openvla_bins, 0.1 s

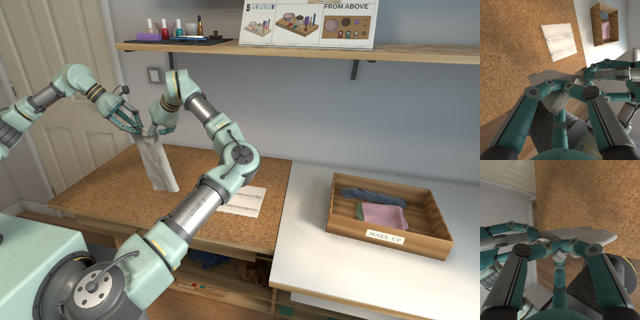R -283 -96 894, -50 45 74, 45 87 -23, 3, tips 0 -10 143, 8 2 144, -9 5 143. L -356 -111 922, 68 64 37, 73 -61 -31, 0, tips 0 8 148, 6 -1 148, -8 -5 150. Base. Camera 666, 1 -88 -47

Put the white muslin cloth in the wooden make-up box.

132 119 126 126 130 130 0 128 128 128 128 128 128 128 128 128 132 119 126 125 126 127 14 128 128 128 128 128 128 128 128 128 128 128 128
